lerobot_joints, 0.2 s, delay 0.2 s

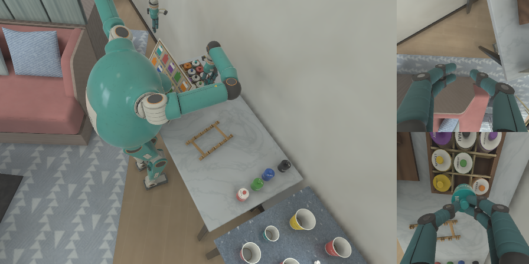R joints 102 35 -79 93 94 -84 71, 445 5 953, 2 -1 -100, 99 15 2, 7, tips 0 -12 145, 12 14 147, -12 10 146. L joints 88 115 -91 105 -75 75 -111, 329 545 971, -1 1 -100, -45 -89 0, 25, tips 0 22 146, 12 -20 147, -12 -20 147. Torso joints 472. Base. Camera -145 -795 1970, 31 43 -85, 88 -46 9
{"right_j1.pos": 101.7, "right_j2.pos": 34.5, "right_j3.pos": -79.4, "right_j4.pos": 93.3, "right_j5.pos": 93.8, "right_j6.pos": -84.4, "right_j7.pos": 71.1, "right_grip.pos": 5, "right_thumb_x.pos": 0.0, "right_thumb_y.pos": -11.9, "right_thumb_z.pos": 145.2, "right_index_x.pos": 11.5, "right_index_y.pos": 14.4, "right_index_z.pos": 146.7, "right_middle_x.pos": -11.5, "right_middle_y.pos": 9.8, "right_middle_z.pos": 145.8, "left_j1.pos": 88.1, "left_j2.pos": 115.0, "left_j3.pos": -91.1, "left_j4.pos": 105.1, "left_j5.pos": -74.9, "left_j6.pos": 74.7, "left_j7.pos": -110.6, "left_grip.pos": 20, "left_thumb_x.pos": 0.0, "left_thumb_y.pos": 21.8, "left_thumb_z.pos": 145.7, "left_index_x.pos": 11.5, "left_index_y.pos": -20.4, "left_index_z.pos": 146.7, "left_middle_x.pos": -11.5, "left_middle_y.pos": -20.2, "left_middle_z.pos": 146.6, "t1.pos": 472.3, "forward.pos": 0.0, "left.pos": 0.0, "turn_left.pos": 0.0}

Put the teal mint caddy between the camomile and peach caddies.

{"right_j1.pos": 100.2, "right_j2.pos": 31.8, "right_j3.pos": -80.6, "right_j4.pos": 91.9, "right_j5.pos": 91.4, "right_j6.pos": -82.7, "right_j7.pos": 76.4, "right_grip.pos": 0, "right_thumb_x.pos": 0.0, "right_thumb_y.pos": -1.9, "right_thumb_z.pos": 141.3, "right_index_x.pos": 11.5, "right_index_y.pos": 4.8, "right_index_z.pos": 143.7, "right_middle_x.pos": -11.5, "right_middle_y.pos": 3.9, "right_middle_z.pos": 143.5, "left_j1.pos": 88.1, "left_j2.pos": 115.1, "left_j3.pos": -91.1, "left_j4.pos": 105.1, "left_j5.pos": -74.8, "left_j6.pos": 74.7, "left_j7.pos": -110.6, "left_grip.pos": 20, "left_thumb_x.pos": 0.0, "left_thumb_y.pos": 22.6, "left_thumb_z.pos": 145.6, "left_index_x.pos": 11.5, "left_index_y.pos": -21.2, "left_index_z.pos": 146.8, "left_middle_x.pos": -11.5, "left_middle_y.pos": -20.1, "left_middle_z.pos": 146.7, "t1.pos": 472.4, "forward.pos": 0.0, "left.pos": -0.2, "turn_left.pos": 0.0}
